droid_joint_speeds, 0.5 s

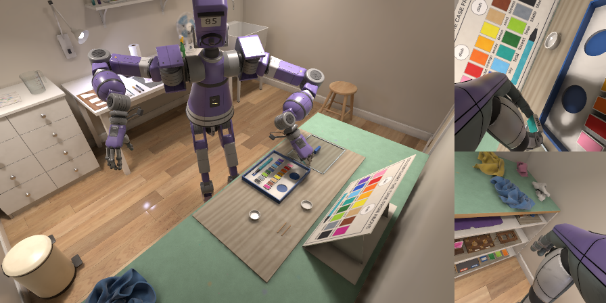R joints 85 116 -80 135 -123 52 -121, 312 -451 188, 0 0 -100, 91 -43 0, 96, tips 15 -12 123, 21 106 124, 4 106 125, -13 107 122. L joints 78 62 -85 118 24 -84 65, 460 315 70, -5 40 -91, -99 -14 -1, 14, tips 15 -27 124, 15 -67 126, 6 -45 64, -10 -42 58. Torso joints 494. Base. Camera 1157 -237 854, -73 19 -65, 28 96 -3

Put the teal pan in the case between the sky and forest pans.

[0.00, 0.00, 0.00, 0.00, 0.00, 0.00, 0.00, 0.00, 0.000, 0.000, 0.000, 0.000, 0.000, 0.000, 0.000, 0.000, 0.000, 0.000, 0.000, 0.000, -0.06, -0.67, 0.01, 0.02, 0.06, -0.92, 0.65, 1.00, 0.000, 0.000, 0.000, 0.000, 0.000, 0.000, 0.000, 0.000, 0.000, 0.000, 0.000, 0.000, 0.001, 0.000, 0.000, 0.000]
